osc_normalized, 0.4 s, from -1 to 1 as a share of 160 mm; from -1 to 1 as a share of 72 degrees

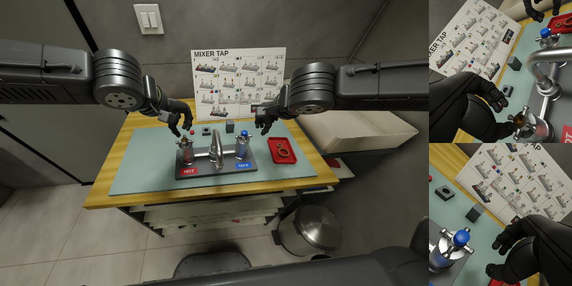R 446 -188 144, 0 0 -100, 100 -1 0, 20, tips 13 23 105, 20 56 105, 5 56 105, -8 34 55, -18 33 50. L 441 53 165, -1 0 -100, -81 58 0, 21, tips 12 -22 104, 19 -55 105, 5 -55 104, -8 -34 52, -18 -34 47. Base. Head -6 48. Camera 131 -8 445, 67 -7 -74, -10 -99 0

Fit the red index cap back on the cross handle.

[0.003, -0.001, -0.001, 0.000, 0.000, 0.000, 0.50, 0.000, 0.000, 0.000, 0.000, 0.000, 0.000, 0.000, 0.000, 0.000, 0.000, 0.000, 0.000, 0.000, 0.000, 0.000, 0.417, -0.024, -0.255, 0.000, -0.004, 0.095, 0.27, 0.000, 0.000, 0.000, -0.002, -0.012, -0.001, 0.000, -0.006, 0.002, 0.000, 0.001, 0.008, -0.001, 0.000, 0.006, 0.000, 0.000, 0.000, 0.000, 0.000]
